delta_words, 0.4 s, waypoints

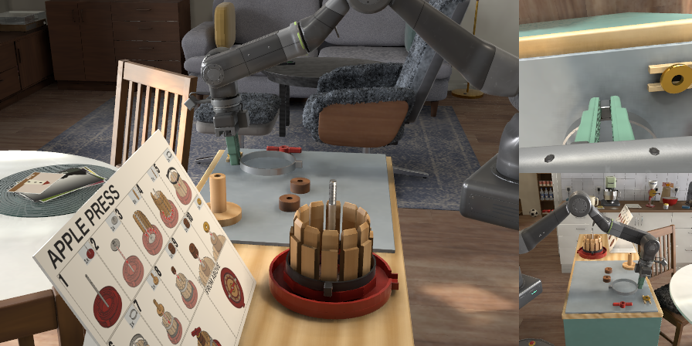R -62 522 1441, 13 99 -3, 16 1 99, 12. Base. Camera 561, 0 36 93, 100 1 0

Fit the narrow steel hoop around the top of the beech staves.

R right 45 up 84 near 125 tipnear 3 cw 27 tipright 4 close 12 B500500500
